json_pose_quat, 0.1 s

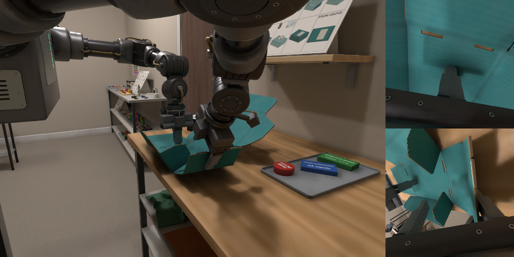R 471 -197 84, 4 60 -80, -3 -80 -60, 82. L 492 34 16, 0 -14 -99, 100 -3 0, 0. Base. Camera 201 -706 297, 41 87 -26, 91 -43 0
{"right": {"position": [0.471, -0.197, 0.084], "rotation": [0.318, -0.948, 0.019, -0.014], "gripper": 0.082}, "left": {"position": [0.492, 0.034, 0.016], "rotation": [0.049, 0.715, 0.696, -0.048], "gripper": 0.000}, "base": [0.000, 0.000, 0.000]}

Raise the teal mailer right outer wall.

{"right": {"position": [0.472, -0.173, 0.115], "rotation": [0.363, -0.930, 0.004, -0.048], "gripper": 0.065}, "left": {"position": [0.492, 0.034, 0.006], "rotation": [0.050, 0.715, 0.696, -0.051]}}
